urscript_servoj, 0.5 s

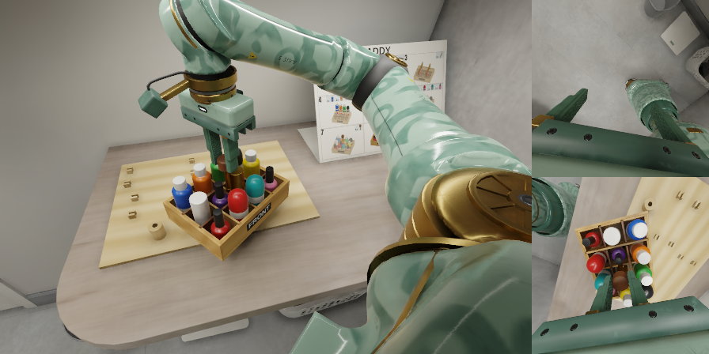R joints 98 61 -64 120 157 -144 26, 428 -287 1016, -1 -1 -100, 100 2 -1, 26. L joints 148 75 -122 134 144 -113 83, 364 316 996, 0 1 -100, -18 -98 -1, 110. Torso joints 244. Base. Head -52 42. Camera 161 -67 1284, 46 -58 -67, -78 -62 0
servoj([1.7061, 1.0680, -1.1164, 2.0957, 2.7376, -2.5166, 0.4584]) # right
rq_move(194) # right
servoj([2.5847, 1.3163, -2.1221, 2.3362, 2.5090, -1.9775, 1.4414]) # left
rq_move(0) # left
set_torso([0.244])
set_base([0.000, 0.000, 0.0000])
set_head([-0.8994, 0.7331])

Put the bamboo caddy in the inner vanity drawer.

servoj([1.7159, 1.0696, -1.1192, 2.0926, 2.7477, -2.5213, 0.4600]) # right
rq_move(255) # right
servoj([2.5839, 1.3141, -2.1216, 2.3380, 2.5076, -1.9746, 1.4431]) # left
set_base([-0.059, 0.045, 0.2683])
